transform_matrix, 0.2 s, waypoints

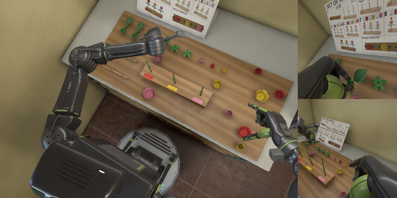R 419 -318 277, -9 53 -84, 95 30 8, 72, tips 15 -12 123, 16 105 124, 6 44 74, -10 40 66, -22 39 60. L 609 147 132, 10 -8 -99, -68 -73 -1, 1, tips 15 -35 125, 16 -58 126, 7 -45 65, -10 -42 58, -22 -41 52. Base. Camera 231 -142 1017, 12 22 -97, 49 -86 -14
right matrix: -0.293 0.952 -0.092 0.419 0.796 0.296 0.528 -0.318 0.530 0.081 -0.844 0.277; gripper: 0.072; thumb: 0.015 -0.012 0.123; index: 0.016 0.105 0.124; middle: 0.006 0.044 0.074; ring: -0.010 0.040 0.066; little: -0.022 0.039 0.060
left matrix: 0.723 -0.683 0.099 0.609 -0.679 -0.730 -0.077 0.147 0.125 -0.011 -0.992 0.132; gripper: 0.001; thumb: 0.015 -0.035 0.125; index: 0.016 -0.058 0.126; middle: 0.007 -0.045 0.065; ring: -0.010 -0.042 0.058; little: -0.022 -0.041 0.052
base: 0.000 0.000 0.000

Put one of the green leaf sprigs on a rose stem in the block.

right matrix: -0.293 0.952 -0.092 0.419 0.797 0.296 0.527 -0.318 0.529 0.081 -0.845 0.277; index: 0.016 0.106 0.124; little: -0.021 0.039 0.059
left matrix: 0.622 -0.778 0.086 0.590 -0.773 -0.628 -0.089 0.104 0.123 -0.011 -0.992 0.155; thumb: 0.016 -0.044 0.123; index: 0.017 -0.049 0.123; middle: 0.007 -0.045 0.064; ring: -0.010 -0.041 0.058; little: -0.021 -0.041 0.053
